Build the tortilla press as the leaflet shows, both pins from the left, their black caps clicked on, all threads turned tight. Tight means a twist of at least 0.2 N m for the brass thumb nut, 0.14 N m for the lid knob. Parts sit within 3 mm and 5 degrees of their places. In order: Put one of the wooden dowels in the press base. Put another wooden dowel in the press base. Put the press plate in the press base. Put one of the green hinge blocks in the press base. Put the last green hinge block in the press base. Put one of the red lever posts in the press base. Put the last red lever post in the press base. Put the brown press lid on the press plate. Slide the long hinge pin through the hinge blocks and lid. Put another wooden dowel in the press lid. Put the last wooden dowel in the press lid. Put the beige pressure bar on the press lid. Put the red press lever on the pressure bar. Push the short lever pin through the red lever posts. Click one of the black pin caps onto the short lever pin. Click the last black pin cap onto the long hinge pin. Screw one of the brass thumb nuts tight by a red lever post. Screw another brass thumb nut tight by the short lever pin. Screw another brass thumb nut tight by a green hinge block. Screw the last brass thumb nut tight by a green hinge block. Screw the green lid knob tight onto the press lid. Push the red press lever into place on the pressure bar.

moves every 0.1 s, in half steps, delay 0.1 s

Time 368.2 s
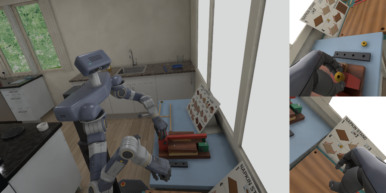C526 R500663372500600500600500505018t515524625i516569625m507544574r490540566l478539559e427672369 L502688471499600500449500586018t515469624i524436625m506437625r490457556l478458551e477659568

L500500500499602501500
L500500500499606501500
L499500501499610501500i499507498m501504500
L500500500500612500500
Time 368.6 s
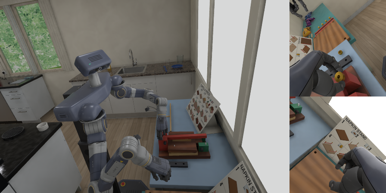C526 R500663372500600500600500505018t515524625i516569625m507544574r490540566l478539559e427672369 L503688471499600501523500597018t515469624i524436625m506437625r490457556l478458551e486650566

L499500499500614500500
L497500500500614500500e561464407
L497500500500612500500
L497500500500584500500
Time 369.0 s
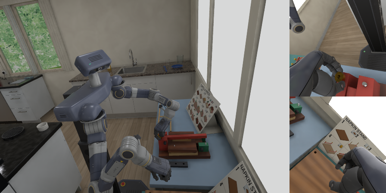C526 R500663372500600500600500505018t515524625i516569625m507544574r490540566l478539559e427672369 L503688470499600501588500548018t515469624i524436625m507437626r490457556l478458551e499644549

L499500501500538500500e516484463
L499500501500510500500
hold
Li499506498m500504498
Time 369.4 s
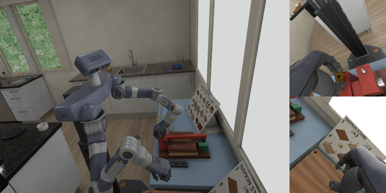C526 R500663372500600500600500505018t515524625i516569625m507544574r490540566l478539559e427672369 L503688470499600501599501512018t516469624i524436625m507437626r490457556l478458551e503640539

L497500503501472499500t500495499i499503499m500502499
L497498506500426497500t500501500i500499500m500499500e471524569
L499498507499398499500t500502500i500498500m500498500
L497498506499390499500t501502500i500497500m500498500e441534593
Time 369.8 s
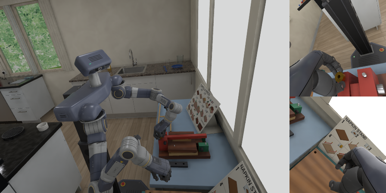C526 R500663372500600500600500505018t515524625i516569625m507544574r490540566l478539559e427672369 L503688470500600501589499546020t515471624i524435625m507436626r490457556l478458551e498644551

L496498504499388499500m500499500
L496498504499388499500i500499500e435524577
L497500503499392501500i500501500
L496500502499396501500i500501500e440544531
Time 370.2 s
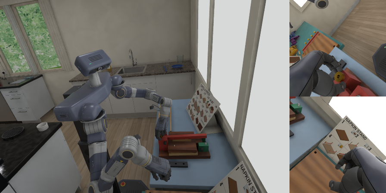C526 R500663372500600500600500505018t515524625i516569625m507544574r490540566l478539559e427672369 L503688471501600501535499594024t516472624i524432625m507433626r490457556l478458551e487649565

L496500502500398500500m500502499e448554508
L497498500500398500500
L499498501500398500500t499496500m499503499r500503510l501503509
L499498501500394500500m499502499
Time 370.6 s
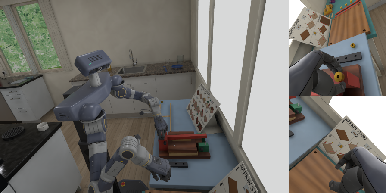C526 R500663372500600500600500505018t515524625i516569625m507544574r490540566l478539559e427672369 L502688471499600500451500587024t516472624i524433625m507433626r490457556l478458551e476661566

L500498500501402499500t499496500
L500500500501442499500t500496500m500501500
L499500501501494499500t501499500i500501500m500501500
L499502504501554499500t501494498i499503499m500503499r500500499l500500499
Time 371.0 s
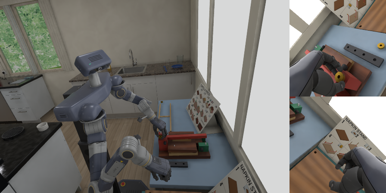C526 R500663372500600500600500505018t515524625i516569625m507544574r490540566l478539559e427672369 L502688471500600499413500550021t514469625i524433625m506434625r490460566l479461560e477668557

L499502504501594501500t501490497i499505499m500505498r500500497l500500497
L500500506501604501500t500489497m500506498l501500497
L500500503500604500500t499491497i500505499r500500497
L501500501497602500500r500500497l501499497
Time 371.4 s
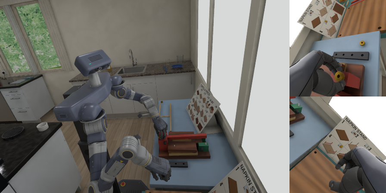C526 R500663372500600500600500505018t515524625i516569625m507544574r490540566l478539559e427672369 L502688471500600501462499592018t516467624i524434625m506434625r490460563l479461557e479656569

L501498501497602500500
L500498500500606500500r500500497
L500500500500610500500r500499497l500500498
L499498501499612501500
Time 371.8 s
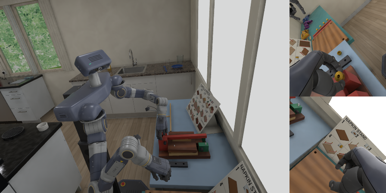C526 R500663372500600500600500505018t515524625i516569625m507544574r490540566l478539559e427672369 L503688471500600501528499596018t516467624i524435625m506434625r490460560l479460554e486650565

L499498501500612500500t499493498i499503499m500505498e566464419
L497500500500612500500t500497499i500501499m500502499r500501500
L497498500500606500500t501500500i500499500m500499500r500501501l500500501e550462410
L499498501500536500500t500501500i500498500m500498500
